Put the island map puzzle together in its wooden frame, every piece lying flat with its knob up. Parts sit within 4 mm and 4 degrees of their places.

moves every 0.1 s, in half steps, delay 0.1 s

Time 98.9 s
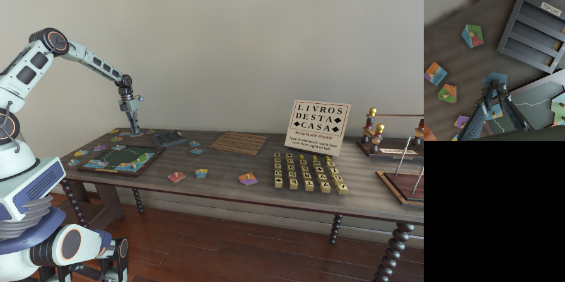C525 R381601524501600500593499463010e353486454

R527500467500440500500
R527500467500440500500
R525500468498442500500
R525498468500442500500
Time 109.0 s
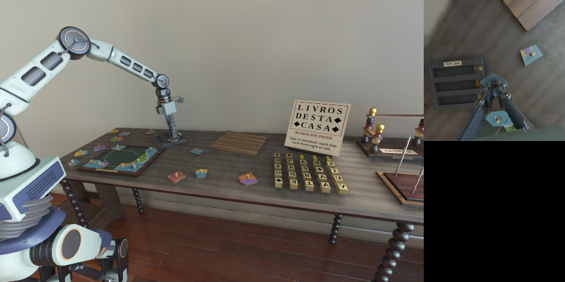C525 R439601501507600505555500417011e379489446

R449500491500560500500
R447500492500558500500
R446500490498558500500
R446502490498560500500e442492517
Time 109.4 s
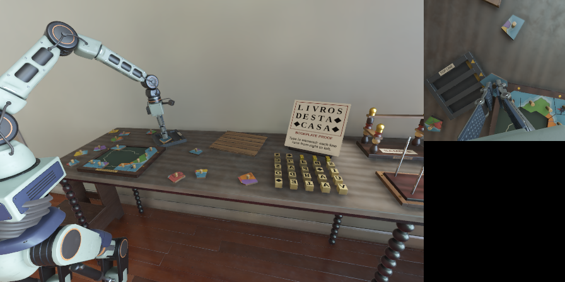C525 R428601498509600501513500401011e368484448

R447502492500560500500e444494515
R447500492500558500500
R446500490498558502500
R442500491498560502500
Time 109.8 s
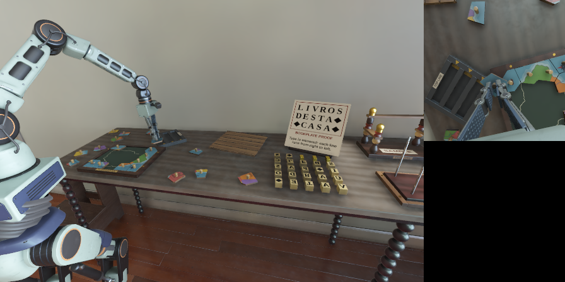C525 R416601496509600497469500405011e356483451

R438502490498558500500
R431506487498546500500
R431510487500534500500
R449520491500518500500
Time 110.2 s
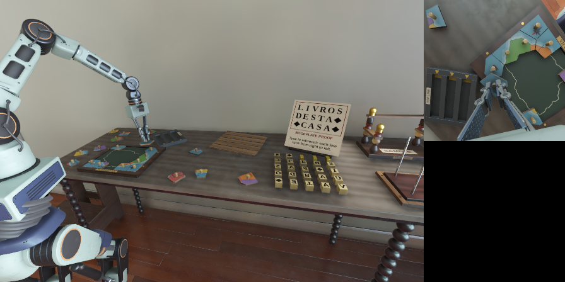C525 R402602494507600494435500424011e345481452

R470528495
R487526499
R496512501
R500504500
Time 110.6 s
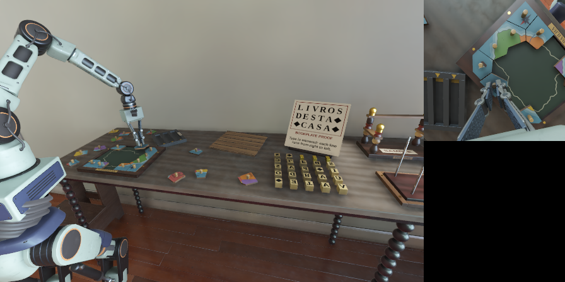C525 R396607493506600493432499427011e341482453

R500502500500502500500
hold
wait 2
R500502500
R500508500
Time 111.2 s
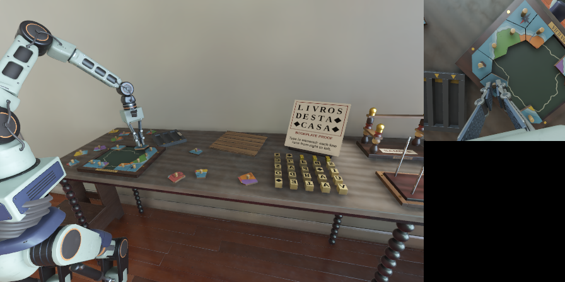C525 R396607493506600493431499428011e341482453

R500512498500502500500
R500512500
R498510500
R500508500
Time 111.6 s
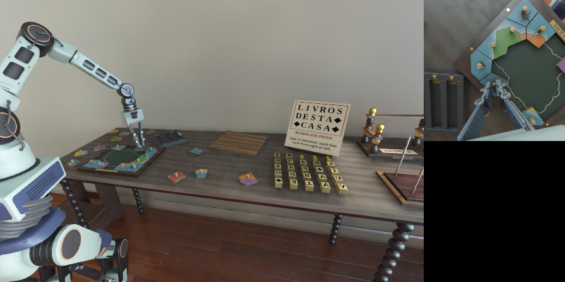C525 R396609493506600493430499428011e341483454

R500508500
R502508502
R502508502
hold
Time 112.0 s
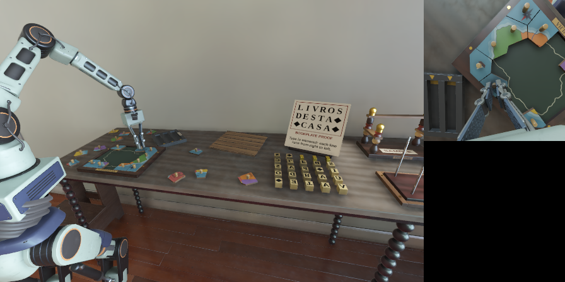C525 R396611493506600493430499428011e341484455

R500506500
hold
hold
R500500500
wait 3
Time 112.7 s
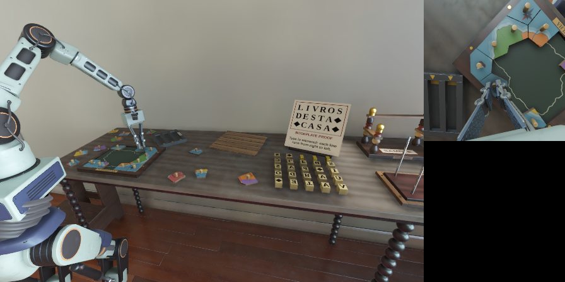C525 R396611493506600493430499428011e341484455

R500500500500500500519
hold
hold
hold
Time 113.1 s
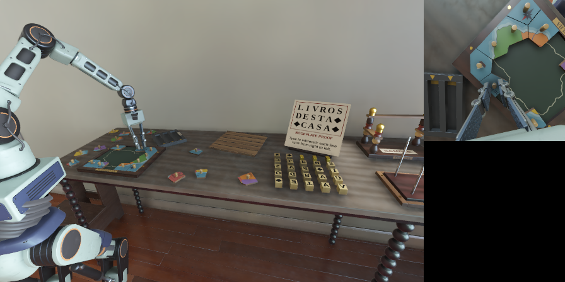C525 R396611493506600493430499428028e341484455

hold
hold
R500504500
R500508500
R500510500
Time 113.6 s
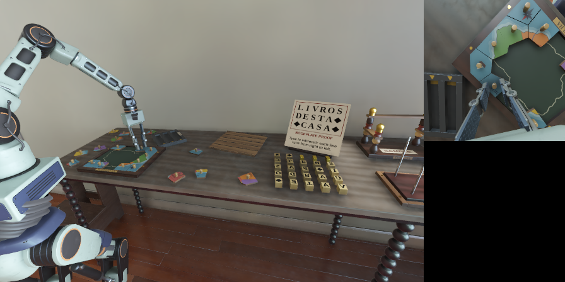C525 R396611493506600493430499428030e341484455

R500508500
R500500500
hold
hold
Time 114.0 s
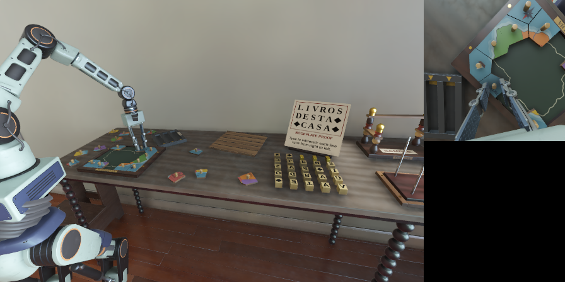C525 R396612493506600493430499428030e342485455

hold
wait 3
R500478500
R504456499500500500540
R518450498500498500500
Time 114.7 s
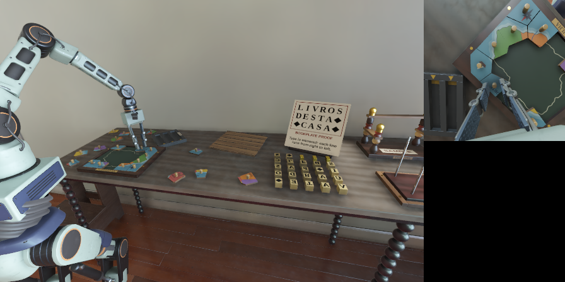C525 R396609493506600493430500428030e341484454

R536460496500492500500
R564476492500478502500
R585488487502462502500
R593496487502450502500
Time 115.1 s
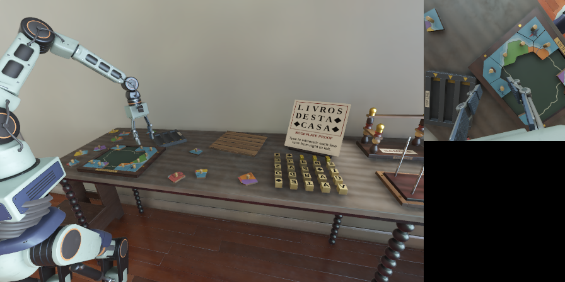C525 R407601492507600494439499421070e345480451

R587498486503442503500
R585500487501440504500
R583500487500440502500
R584500489500440502500
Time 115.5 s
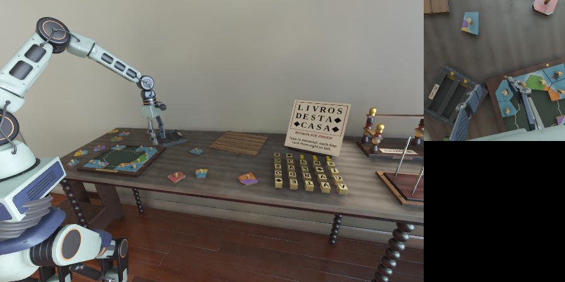C525 R428601488505600498484499401070e365482447

R585500487501440504500
R583502487501442504500
R583500487500440502500
R584500489500440502500
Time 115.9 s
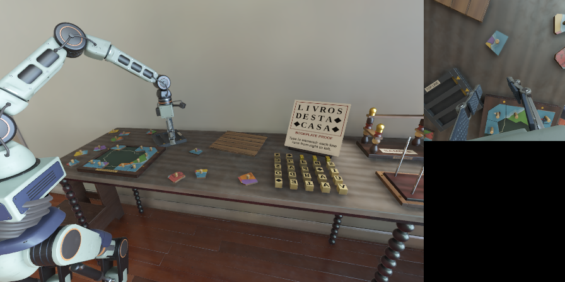C525 R444601486502600500523499403070e378486444

R583500487498444502500
R585502487498450502500
R583502487500460502500
R569502488500476500500
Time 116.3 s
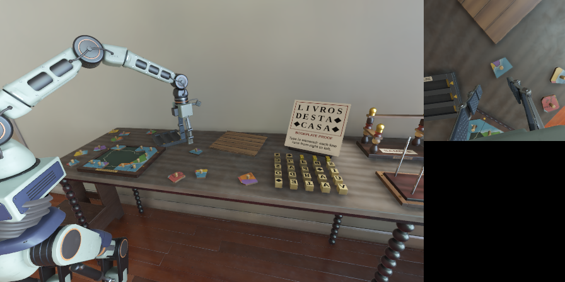C525 R463601483500600499560499420070e393497440

R550500493500488498500
R526500498
hold
hold
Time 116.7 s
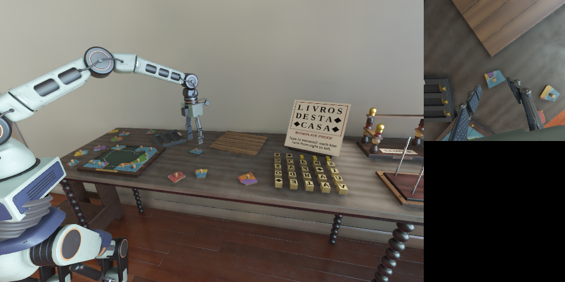C525 R472602482500600499566499425070e401506438

hold
hold
R500530500500500500460
R500558500
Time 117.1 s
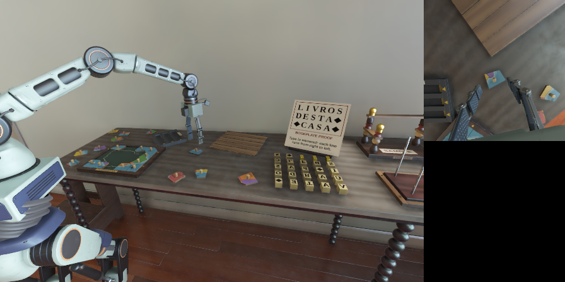C525 R472602482500600499566499425070e400505438

R500562500
R500544500
R500526500
R500512500502500500469
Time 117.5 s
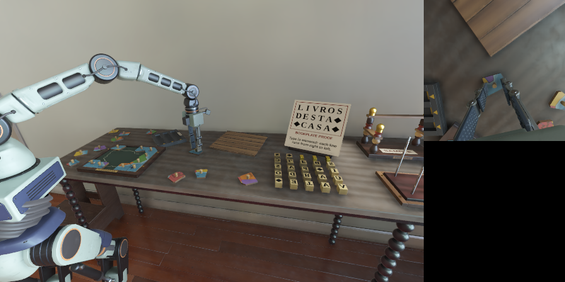C525 R471614482500600499566499425030e402512440

R500502500
hold
hold
hold
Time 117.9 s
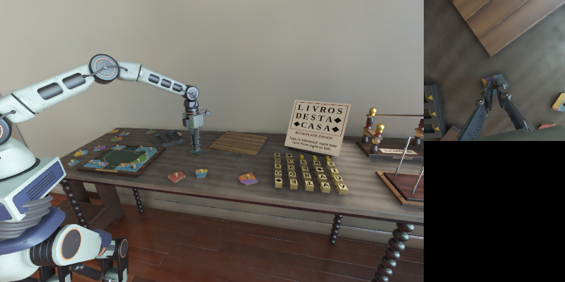C525 R471614482500600500566500425011e402511439

hold
R500496500
R500474500
R496450499
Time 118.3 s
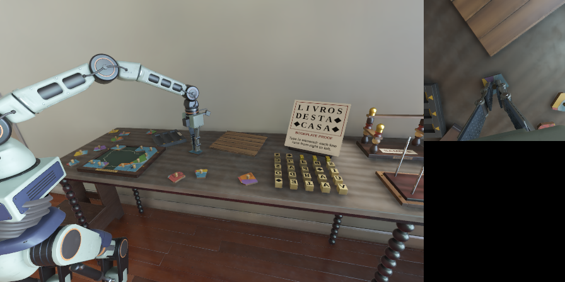C525 R471614482500600500566500425010e402511439

R477440499498502500500
R454448498498506500500
R424468499498512500500
R399484496500520502500
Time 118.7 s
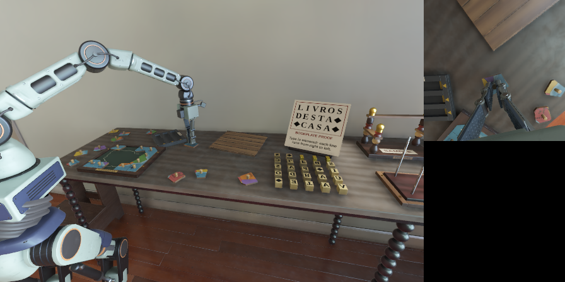C525 R465602481500600499564499423010e397501439

R384494496500530502500
R378498495498540502500
R376502496498544502500
R375502494498544502500
